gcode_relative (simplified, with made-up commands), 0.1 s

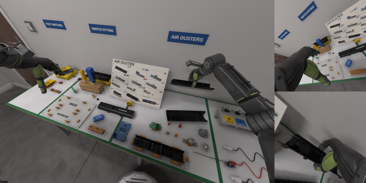R 652 -316 195, -8 1 -100, 98 -16 -8, 51, tips 15 12 124, 24 79 125, 7 79 125, -10 42 56, -22 41 51. L 422 393 355, 0 0 -100, -100 0 0, 96, tips 15 12 123, 21 -106 124, 4 -106 125, -13 -107 122, -28 -104 102. Base. Camera 105 8 635, 71 5 -70, 7 -100 0

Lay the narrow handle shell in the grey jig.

T1 G91 G1 X-14.5 Y3.4 Z2.6 A-0.2 B-0.1 C4.2 S37.0
